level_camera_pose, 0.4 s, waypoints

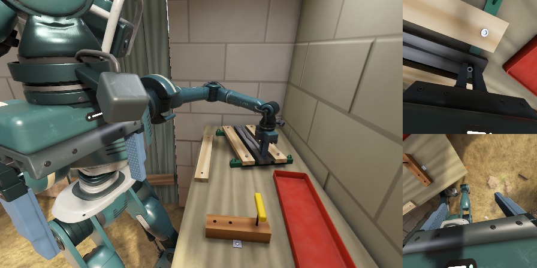R -116 161 171, 0 100 0, -42 0 -91, 110. L 284 440 764, 0 100 1, 23 1 -97, 12. Base. Camera 1322, 0 41 91, 100 0 0
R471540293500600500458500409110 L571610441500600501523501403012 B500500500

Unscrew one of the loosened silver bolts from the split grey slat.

L571610441500600501592501462000
